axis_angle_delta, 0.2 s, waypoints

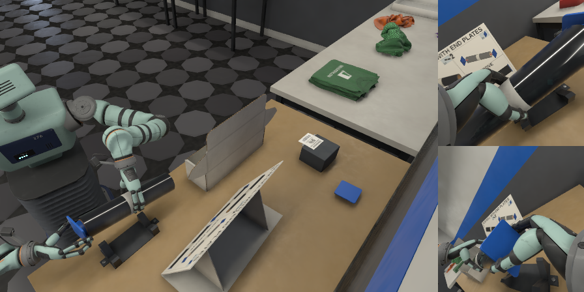R 656 57 982, -29 96 0, 96 29 0, 77, tips 13 -8 104, 18 84 106, 3 80 105. L 620 212 951, 7 -30 -95, -98 -22 0, 60, tips 12 -4 104, 18 -76 106, 3 -77 105. Base. Camera 1224 150 1705, -60 40 -69, 57 82 -1

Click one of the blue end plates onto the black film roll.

right position: -0.1 0.5 -0.1; rotation: -0.94 -0.28 -0.20 0.1; gripper: 6.2; thumb: 0.0 1.2 0.2; index: -0.1 -0.6 0.2; middle: 0.0 -0.5 0.0
left position: 0.0 0.0 0.1; rotation: -0.06 -0.25 0.97 0.1; gripper: 4.5; thumb: 0.5 -4.6 -1.3; index: -0.1 3.2 -0.5; middle: 0.0 1.7 -0.3
base: 0.0 0.0 0.0
